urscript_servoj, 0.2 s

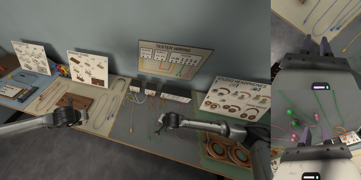R joints 64 49 -99 119 46 -70 -67, 429 -196 67, 26 3 -97, 52 84 17, 32. L joints 90 69 -111 130 -123 70 -96, 423 322 179, 30 7 -95, 26 -97 1, 30. Torso joints 396. Base. Head 0 54. Camera 233 0 735, 58 0 -81, 0 -100 0
servoj([1.1238, 0.8515, -1.7208, 2.0828, 0.7966, -1.2258, -1.1675]) # right
rq_move(169) # right
servoj([1.5632, 1.2011, -1.9358, 2.2648, -2.1419, 1.2273, -1.6804]) # left
rq_move(174) # left
set_torso([0.396])
set_base([0.000, 0.000, 0.0000])
set_head([-0.0008, 0.9502])

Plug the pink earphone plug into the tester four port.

servoj([1.1271, 0.8481, -1.7267, 2.0856, 0.7954, -1.2283, -1.1877]) # right
set_base([0.000, 0.000, 0.0002])
